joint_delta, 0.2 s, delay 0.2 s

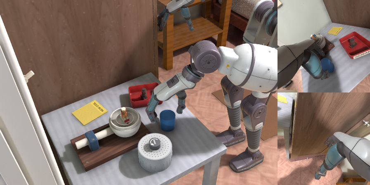R joints -5 33 -29 142 -13 -99 65, 359 -193 884, 0 -1 -100, 89 -47 0, 119, tips 21 -14 152, 30 130 154, 6 130 155. L joints 17 35 -15 109 26 -71 19, 625 296 869, 0 0 -100, -100 8 0, 69, tips 21 -14 153, 30 -103 154, 5 -104 154. Torso joints 568. Base. Camera 951 1017 1659, -23 -72 -66, -94 35 -6

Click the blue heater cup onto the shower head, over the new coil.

Rt500500500i500500500 L488492494478488531495497t500500500i500503500m500502500 B500500500
